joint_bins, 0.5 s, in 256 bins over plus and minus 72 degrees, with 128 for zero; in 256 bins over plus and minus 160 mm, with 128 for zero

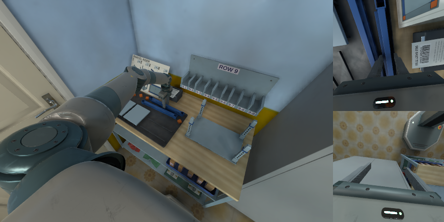R joints -4 104 -21 130 85 -62 39, 360 -495 1041, 0 0 -100, 0 100 0, 128. L joints 73 32 -114 36 110 -58 -88, 724 465 815, 0 0 -100, 100 0 0, 40. Torso joints 854. Base. Head 34 49. Camera 120 43 1576, 54 37 -75, 56 -83 0

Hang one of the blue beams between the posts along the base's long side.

128 128 128 128 128 128 128 255 129 129 127 131 127 129 130 1 128 128 128 128 128 128
